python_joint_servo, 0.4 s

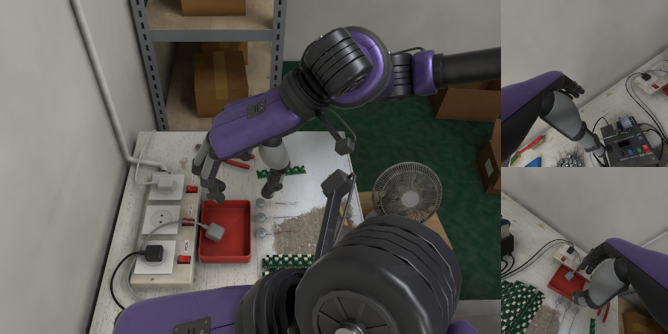R joints 65 24 -42 104 32 -103 46, 852 -198 182, 2 0 -100, 100 -1 2, 75, tips 26 31 218, 41 133 219, 11 133 219, -17 71 115, -37 68 104. L joints 87 26 -53 90 48 -99 47, 910 205 322, 0 0 -100, -100 0 0, 168, tips 26 19 216, 37 -182 218, 7 -183 219, -22 -184 213, -49 -181 180. Torso joints 354. Camera 842 339 867, -1 -66 -75, -100 1 0
right.servo_j([1.136, 0.417, -0.736, 1.819, 0.554, -1.793, 0.795])
right.gripper.move(0.075)
right.move_thumb(0.026, 0.031, 0.218)
right.move_index(0.041, 0.133, 0.219)
right.move_middle(0.011, 0.133, 0.219)
right.move_ring(-0.017, 0.071, 0.115)
right.move_little(-0.037, 0.068, 0.104)
left.servo_j([1.512, 0.451, -0.925, 1.573, 0.842, -1.732, 0.816])
left.gripper.move(0.168)
left.move_thumb(0.026, 0.019, 0.216)
left.move_index(0.037, -0.182, 0.218)
left.move_middle(0.007, -0.183, 0.219)
left.move_ring(-0.022, -0.184, 0.213)
left.move_little(-0.049, -0.181, 0.180)
torso.move(0.354)

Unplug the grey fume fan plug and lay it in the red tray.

finish()
